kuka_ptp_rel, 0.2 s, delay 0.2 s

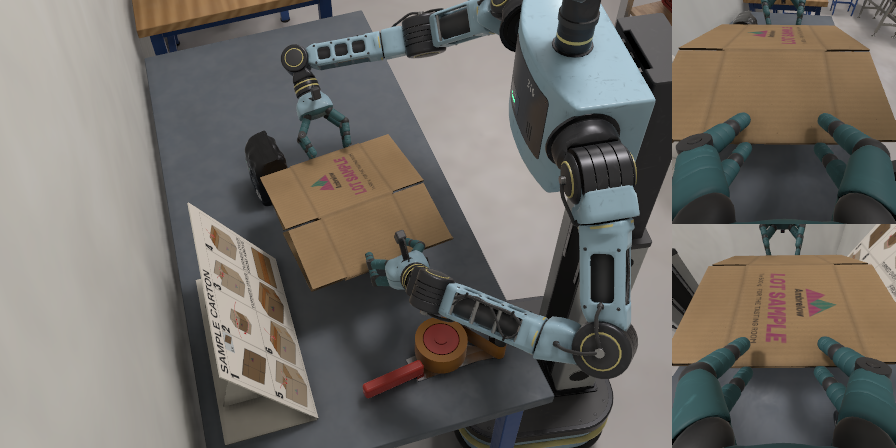R joints 39 36 -28 51 98 -102 -17, 483 -251 953, -23 80 -55, 96 27 0, 70, tips 19 -43 131, 19 43 131, -19 42 131, -19 -44 131. L joints -3 49 -27 117 84 -46 34, 387 85 945, 22 -80 -56, -96 -27 1, 69, tips 19 43 131, 19 -43 131, -19 -45 131, -19 43 131. Torso joints 809. Base. Camera 505 1008 2192, -1 -64 -77, -99 10 -7

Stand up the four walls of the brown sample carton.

R: PTP_REL {A1 -7.34, A2 -0.55, A3 3.65, A4 5.02, A5 4.85, A6 2.98, A7 1.10}
R: GRIP(69.8)
L: PTP_REL {A1 1.50, A2 -2.57, A3 2.62, A4 -9.29, A5 8.97, A6 -9.83, A7 -10.94}
L: GRIP(69.4)
